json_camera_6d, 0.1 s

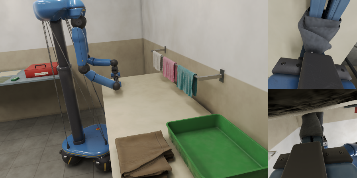R -177 -55 1968, -9 -13 99, -99 11 -7, 11. L -178 -50 2026, 8 93 35, -99 11 -7, 19. Base. Camera 702, -7 -93 -36
{"right": {"position": [-0.177, -0.055, 1.968], "rotation": [0.095, 0.985, 0.143, -0.992, 0.106, -0.074], "gripper": 0.011}, "left": {"position": [-0.178, -0.050, 2.026], "rotation": [0.108, 0.346, -0.932, -0.991, 0.111, -0.074], "gripper": 0.019}, "base": [0.000, 0.000, 0.000]}

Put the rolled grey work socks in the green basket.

{"right": {"position": [-0.175, -0.054, 1.960], "rotation": [0.096, 0.985, 0.144, -0.992, 0.107, -0.068], "gripper": 0.013}, "left": {"position": [-0.179, -0.050, 2.028], "rotation": [0.109, 0.351, -0.930, -0.991, 0.110, -0.074], "gripper": 0.014}, "base": [0.000, 0.000, 0.000]}
